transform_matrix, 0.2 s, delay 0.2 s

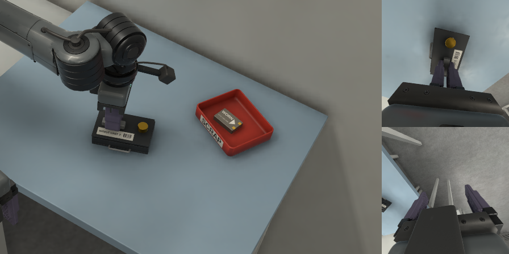R 385 69 148, 0 0 -100, 0 -100 0, 94. L 302 428 44, 0 0 -100, 54 -84 0, 13. Base. Camera 835 -160 975, -34 56 -76, 75 64 13
right matrix: 1.000 0.000 0.000 0.385 0.000 -1.000 -0.001 0.069 0.000 0.001 -1.000 0.148; gripper: 0.094
left matrix: 0.840 0.542 -0.004 0.302 0.542 -0.840 -0.003 0.428 -0.006 0.001 -1.000 0.044; gripper: 0.013
base: 0.000 0.000 0.000

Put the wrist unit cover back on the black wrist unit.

right matrix: 1.000 0.000 0.001 0.386 0.000 -1.000 -0.001 0.069 0.001 0.001 -1.000 0.148
left matrix: 0.841 0.542 -0.002 0.303 0.542 -0.841 -0.003 0.429 -0.004 0.001 -1.000 0.048; gripper: 0.000
